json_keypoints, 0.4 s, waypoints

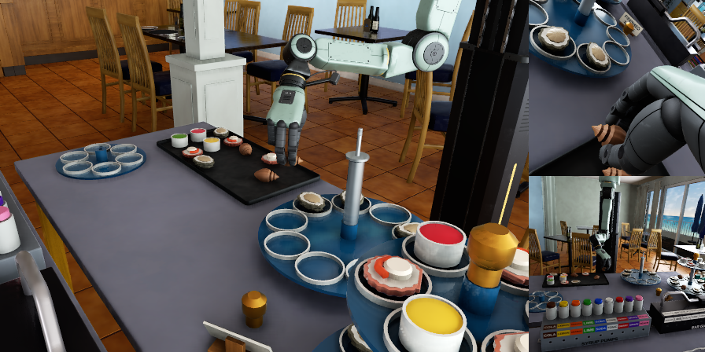R 542 77 93, 1 0 -100, 57 82 0, 27, tips 20 30 149, 31 75 150, 8 79 150, -13 52 68. Base. Camera 903 1034 517, -27 -86 -43, -96 29 1
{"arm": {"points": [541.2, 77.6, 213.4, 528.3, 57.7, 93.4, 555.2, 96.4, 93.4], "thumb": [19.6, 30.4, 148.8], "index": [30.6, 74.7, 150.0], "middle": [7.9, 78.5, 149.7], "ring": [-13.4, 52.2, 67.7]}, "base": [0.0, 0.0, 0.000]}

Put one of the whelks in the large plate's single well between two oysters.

{"arm": {"points": [475.7, 212.6, 231.8, 473.3, 196.8, 111.8, 478.1, 228.6, 111.8], "thumb": [20.6, 43.5, 145.9], "index": [29.7, 68.6, 148.2], "middle": [7.7, 72.5, 147.8], "ring": [-13.3, 52.3, 67.8]}, "base": [-0.1, 0.0, 0.000]}
